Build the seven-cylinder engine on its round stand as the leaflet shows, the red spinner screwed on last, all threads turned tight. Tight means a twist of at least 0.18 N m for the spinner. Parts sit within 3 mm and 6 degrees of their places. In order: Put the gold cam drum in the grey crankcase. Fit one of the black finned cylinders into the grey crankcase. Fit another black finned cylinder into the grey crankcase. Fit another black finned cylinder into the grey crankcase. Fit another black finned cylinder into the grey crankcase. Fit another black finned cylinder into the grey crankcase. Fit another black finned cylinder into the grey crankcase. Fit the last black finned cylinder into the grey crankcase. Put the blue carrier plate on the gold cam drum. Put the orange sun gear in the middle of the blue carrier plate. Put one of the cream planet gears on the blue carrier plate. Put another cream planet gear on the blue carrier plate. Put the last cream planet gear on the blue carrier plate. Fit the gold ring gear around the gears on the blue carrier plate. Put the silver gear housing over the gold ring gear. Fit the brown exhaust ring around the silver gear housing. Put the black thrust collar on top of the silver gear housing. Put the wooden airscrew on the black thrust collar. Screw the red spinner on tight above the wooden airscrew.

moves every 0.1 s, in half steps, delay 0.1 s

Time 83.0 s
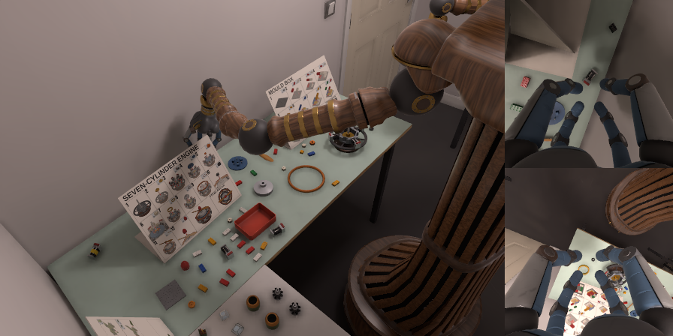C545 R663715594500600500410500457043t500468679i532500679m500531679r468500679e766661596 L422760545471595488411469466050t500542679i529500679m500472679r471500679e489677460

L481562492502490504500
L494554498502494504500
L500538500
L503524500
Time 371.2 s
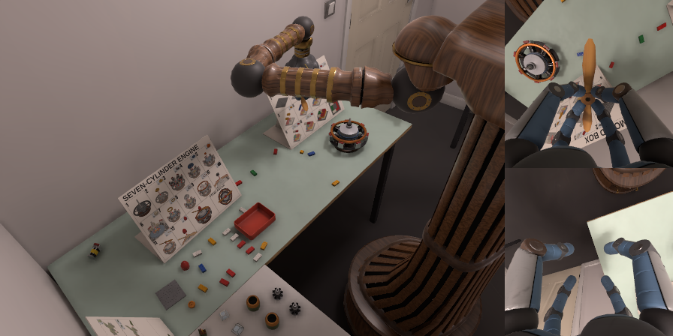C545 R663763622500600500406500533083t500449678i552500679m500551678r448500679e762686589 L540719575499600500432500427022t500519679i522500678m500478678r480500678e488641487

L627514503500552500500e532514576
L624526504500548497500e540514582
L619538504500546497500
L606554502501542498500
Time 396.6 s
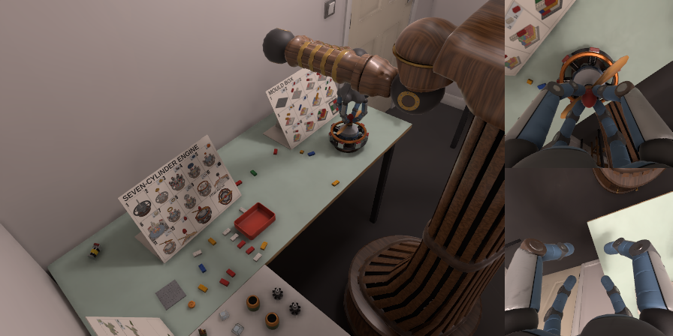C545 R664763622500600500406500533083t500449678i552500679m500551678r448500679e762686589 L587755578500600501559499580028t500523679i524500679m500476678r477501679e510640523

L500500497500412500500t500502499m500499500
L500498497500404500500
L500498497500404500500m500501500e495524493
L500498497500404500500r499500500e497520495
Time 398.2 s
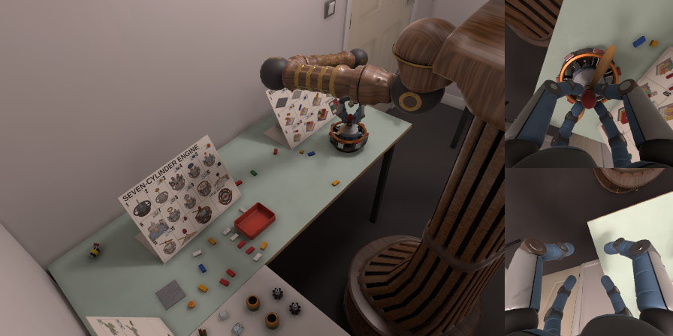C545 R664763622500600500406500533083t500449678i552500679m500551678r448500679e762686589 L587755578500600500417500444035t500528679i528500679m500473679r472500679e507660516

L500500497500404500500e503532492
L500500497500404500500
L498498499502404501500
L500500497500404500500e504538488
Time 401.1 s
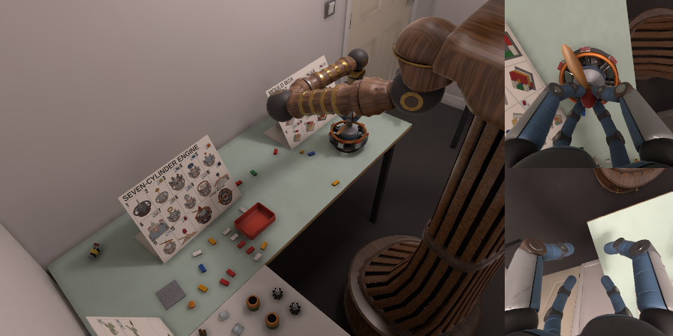C545 R664763622500600500406500533083t500449678i552500679m500551678r448500679e762686589 L587755578500600500591500458022t500521679i522499679m500479679r480500679e510684508

L498498496500598500500i478502488e490456515
L500498497500598500500t500485492m501521487
L500498497500598500500e495458516
L500496497500596500500
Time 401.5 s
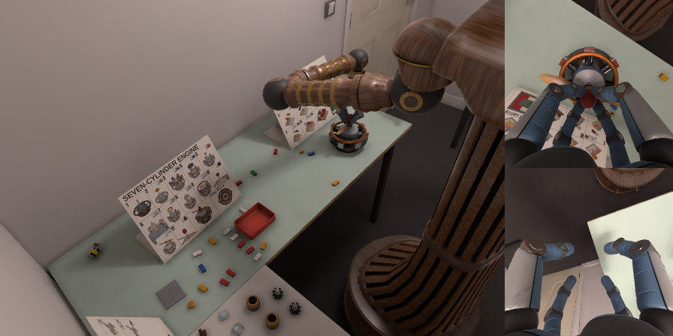C545 R664763622500600500406500533083t500449678i552500679m500551678r448500679e762686589 L587755578500600500537501407022t500520678i521499678m500479678r480500678e508674511

L500498497500594500500e497464513
L500498497500594500500
L500496497500596500500e499462514
L500496497500596500500
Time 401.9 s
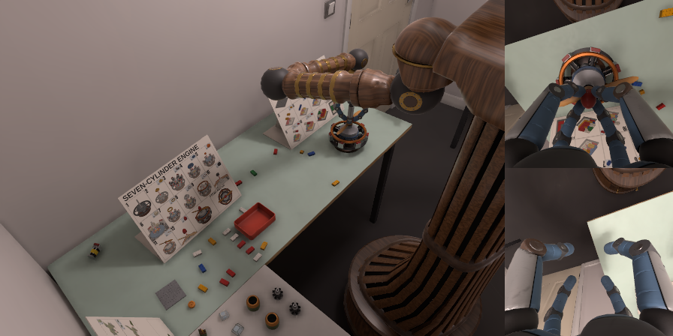C545 R664763622500600500406500533083t500449678i552500679m500551678r448500679e762686589 L587755578500600500457500410022t500520678i521499678m500479678r480500678e507663515

L498496496500594500500e503464515
L499496494500594500500
L501496496500596500500
L499496494500596500500e503472510
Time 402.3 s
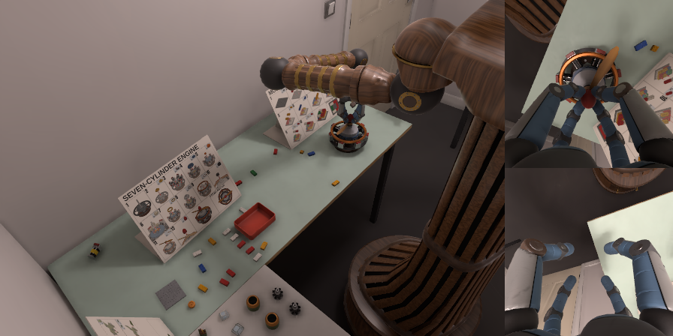C545 R664763622500600500406500533083t500449678i552500679m500551678r448500679e762686589 L587755578500600500411500454022t500520678i521499679m500479678r480500679e507658517

L499496494500594500500
L499496494500594500500e504472511
L499496494500594500500
L499496494502596501500i479503487m502522487e507472513
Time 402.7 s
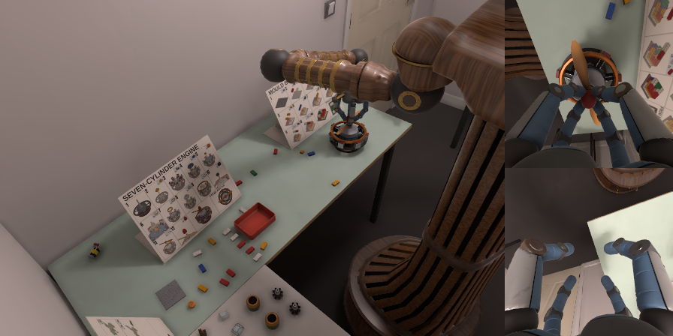C545 R664763622500600500406500533083t500449678i552500679m500551678r448500679e762686589 L587755578500600500403500525022t500520679i521499678m499479678r480500679e507652519

L499496494500596500500
L498496496500594500500e507476511
L498496496500594500500
L498496496500594500500
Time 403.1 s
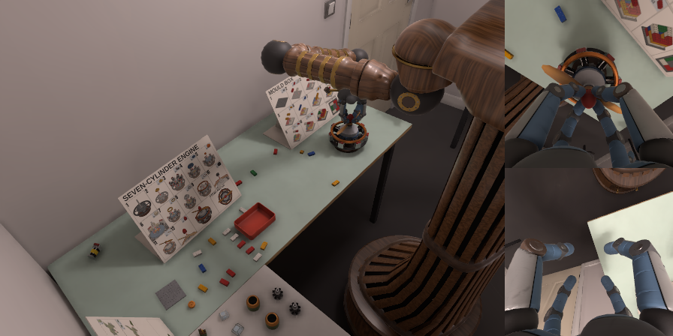C545 R664763622500600500406500533083t500449678i552500679m500551678r448500679e762686589 L587755578500600500444500583022t500520679i521499678m500479678r480500679e509646521

L498496496500594500500e505482507
L497496495500596500500
L498496496500596500500e507476511
L498496496500588500500
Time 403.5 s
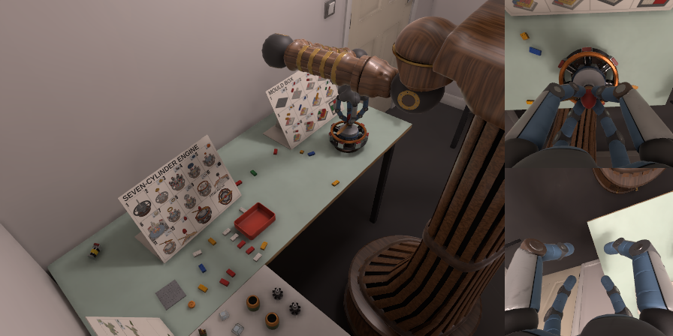C545 R664762622500600500406500533083t500449678i552500679m500551678r448500679e762686589 L588755578500600500514500599022t500521679i521499678m500479678r480500679e510642523

L498496496500574500500
L498496496500552500500
L498496496500526500500
hold
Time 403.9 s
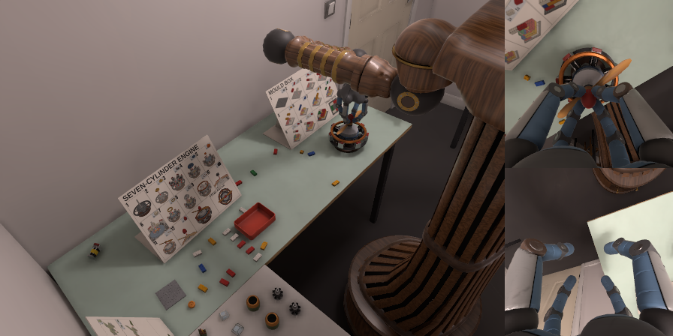C545 R664763622500600500406500533083t500449678i552500679m500551678r448500679e762686589 L588756578500600500566500575022t500521679i521500678m500479678r480500678e511639524

hold
Lt500487493i481503490m501518489r518499490
Lt500495497i492501496m500508496r508500496
L498496496502496501500t500501500i501500500m500499500r499500500
L498496496502492501500t500501500r499500500e502498504
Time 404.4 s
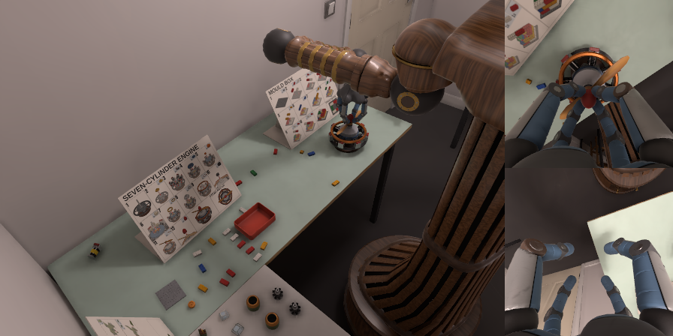C545 R664763622500600500406500533083t500449678i552500679m500551678r448500679e762686589 L588755578501600500567500574022t500521679i522500679m500479678r480500679e511639524

L497496498500472500500t500501500i501500500m500498500r498500500e502502504
L497498498500450500500t500501499i502500499m500498499r498500499
L500500497500428500500t500504499i504500499m500496499r496500499e498514499
L500498497500410500500t500504499i505500500m500496500r495500499
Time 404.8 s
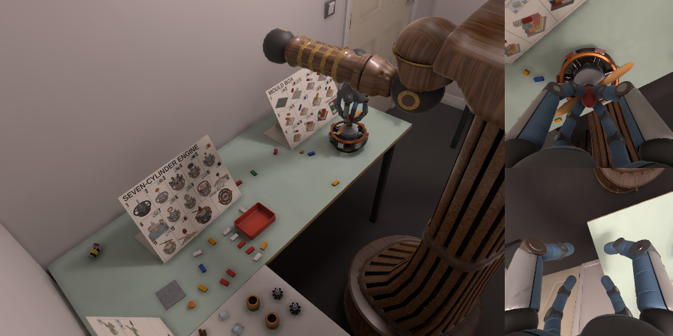C545 R664763622500600500406500533083t500449678i552500679m500551678r448500679e762686589 L587755578500600500550500587027t500524679i524500679m500477678r477500679e510639523

L500498497500404500500t500504499i503500500m500496501r495501500
L500500497500404500500t500502500i501500501r497500501e495524493
L500500497500404500500t500500501r499500501
L500498497500404500500t500499501e498522496
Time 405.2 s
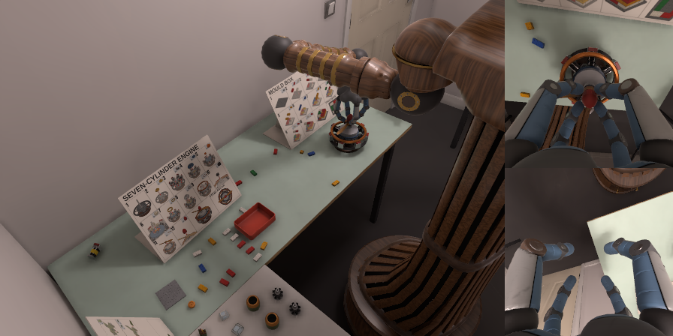C545 R663762622500600500406500533083t500449678i552500679m500551678r448500679e762686589 L587755578500600500481500598036t500529678i528500678m500473678r472500678e509643522

L500500497500404500500r501500500
L500498497500404500500e496526492
L500498497501404498500e498524493
L500500497500406500500
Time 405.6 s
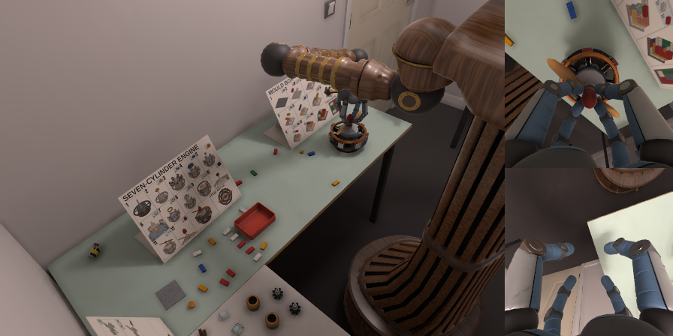C545 R664763622500600500406500533083t500449678i552500679m500551678r448500679e762686589 L587755578500600500420500559035t500528679i527500679m500473678r472500679e508649520

L501500496500406500500e499528494
L501498498500404500500
L500500497500404500500e499532492
L498500496500404500500
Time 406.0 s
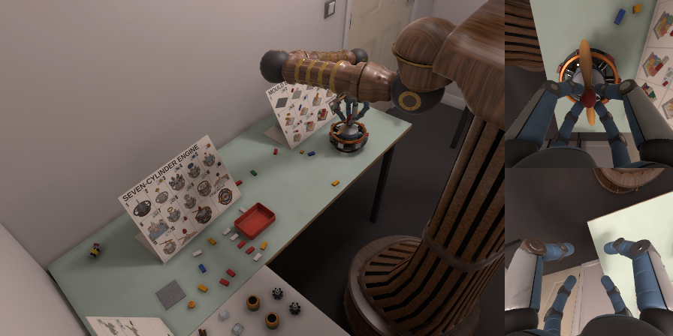C545 R664762622500600500406500533083t500449678i552500679m500551678r448500679e762686589 L587755578500600500400500490035t500528679i527500679m500473678r472500679e507654518

L500498497500404500500e499528492
L500498497500404500500
L500498497500404500500e502532491
L500500497500404500500
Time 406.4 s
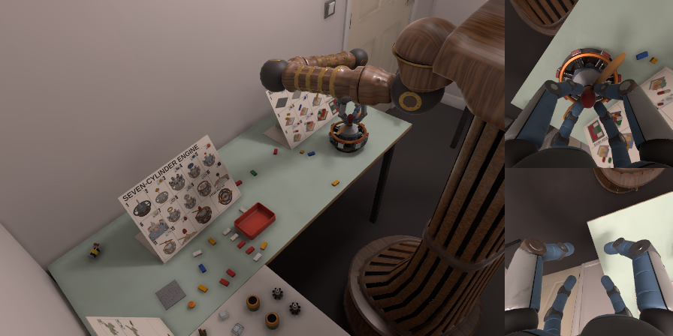C545 R664763622500600500406500533083t500449678i552500679m500551678r448500679e762686589 L587755578500600500433500426035t500528679i527500679m500473678r472500679e507661516

L500500497500404500500e503536490
L500498497500404500500
L500498497500404500500e503534490
L500500497502406501500
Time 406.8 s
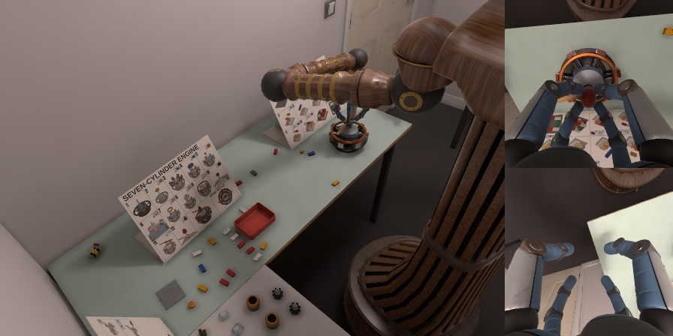C545 R664763622500600500406500533083t500449678i552500679m500551678r448500679e762686589 L587755578500600500501500400035t500528679i527500679m500473678r472500679e507669513

L500500497502406501500
L500500497500404500500e508542486
L500498497500402500500
L500498497500400500500e513544487
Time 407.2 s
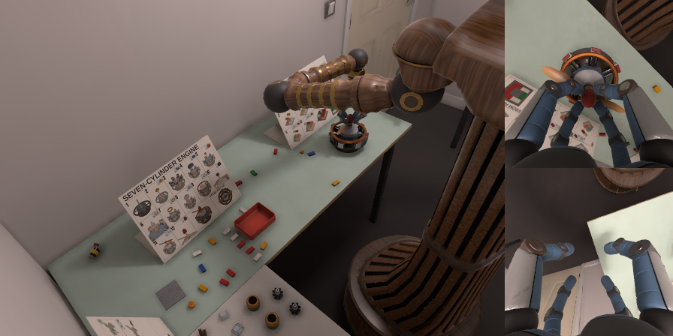C545 R664762622500600500406500533083t500449678i552500679m500551678r448500679e762686589 L587755578500600500568500426035t500528679i527500679m500473678r472500679e508678510

L500500497500400500500
L500500497502400501500e515546487
L501500496502412501500
L500498497500430500500e515532491
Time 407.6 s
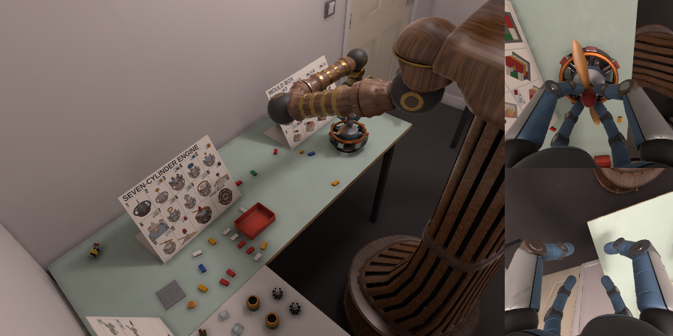C545 R664763622500600500406500533083t500449678i552500679m500551678r448500679e762686589 L587755578500600500600500495035t500528679i527500679m500473678r472500679e511688506

L500498497500454500500
hold
hold
Lt500499500i499500500
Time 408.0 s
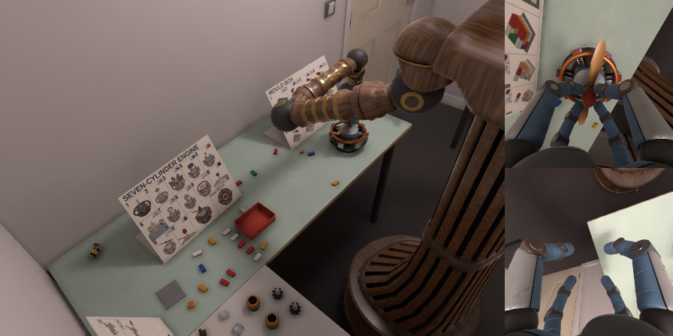C545 R664763622500600500406500533083t500449678i552500679m500551678r448500679e762686589 L587755578500600500595500530035t500528679i527500679m500473678r472500679e513693505

Lt500494500i495500500m500504501r505500500
hold
L500500497500502500500t500494500i494500500m500505500r505500500
L500500497500506500500t500499500i494500500m500506500r505500500
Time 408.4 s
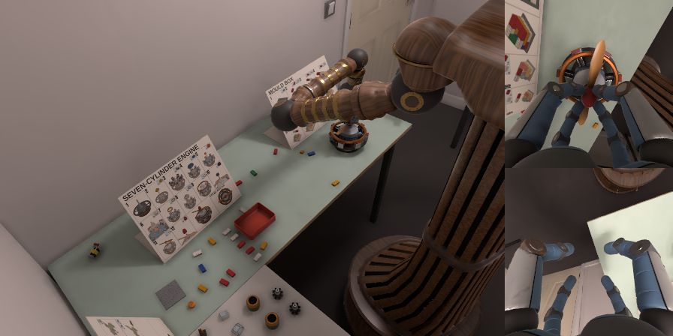C545 R664763622500600500406500533083t500449678i552500679m500551678r448500679e762686589 L587755578500600500595500530028t500523680i524500679m500475680r476500679e513693505

L500498497500526500500t500500499i499500499m500506499r505500500
L498500496500552500500t500497498i497500498m500502499r501500499e489472511
L500500497500576500500t500491496i489501494m500509495r509500495
L500498497500592500500t500485494i480502490m501516491r516499491e485454516
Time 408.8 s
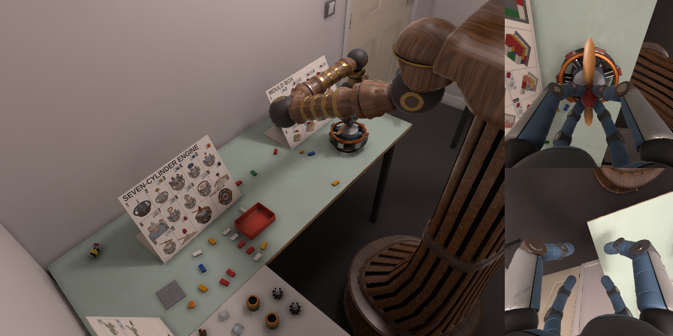C545 R664763622500600500406500533083t500449678i552500679m500551678r448500679e762686589 L587755578500600500600500502025t500523679i523499679m500479679r478500679e512690506

L500498497500598500500t500483491i475502486m501521487r521499487
L498498496501600498500i477503487m502521487e486452514
L498496496501598498500r520500488
L498496496500596500500t500485492e492456517
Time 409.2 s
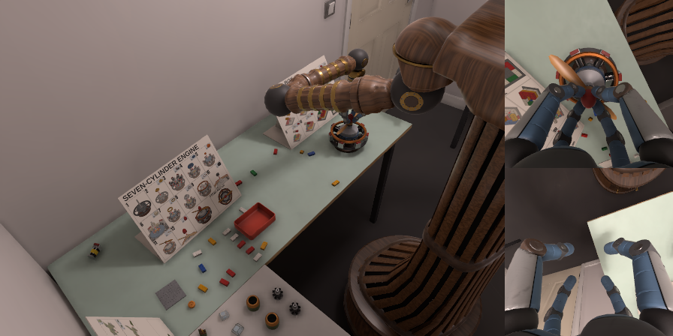C545 R664763622500600500406500533083t500449678i552500679m500551678r448500679e762686589 L587755578500600501574500433022t500520679i521498679m499479678r480500678e509680509

L500496497500596500500
L500496497500596500500e496458518
L498496496500596500500
L498496496500596500500e500464516
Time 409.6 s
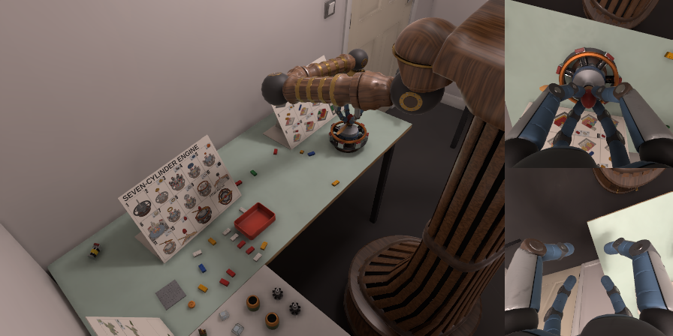C545 R664763622500600500406500533083t500449678i552500679m500551678r448500679e762686589 L587755578500600501510501400022t500520679i521498679m499479678r480500678e507671512

L500496497500596500500
L500496497500596500500i477505487m503522488e502462517
L498496496500594500500
L498496496502594501500e503464515
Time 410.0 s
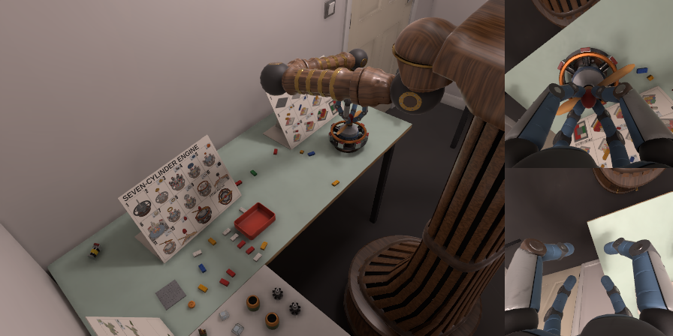C545 R664763622500600500406500533083t500449678i552500679m500551678r448500679e762686589 L587755578501600500440500420022t500520679i521498679m500479678r480500678e507663515

L499496494502596501500
L499496494500596500500
L498496496500596500500e504472511
L498496496500596500500
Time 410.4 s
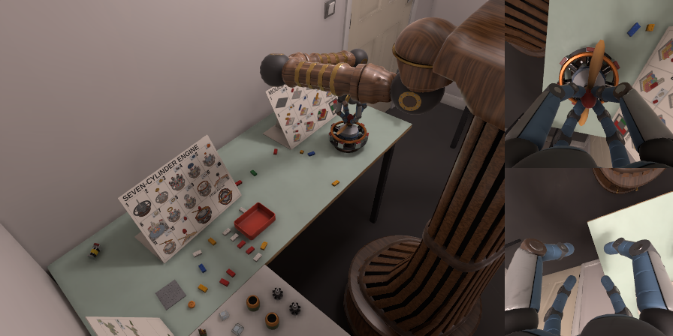C545 R664763622500600500406500533083t500449678i552500679m500551678r448500679e762686589 L587755578500600500402500480022t500520679i521499679m499479679r479500678e507656517

L498496496502596501500e506472512
L498496496502596501500i478506487m504522487
L498496496500596500500e506472512
L498496496500596500500
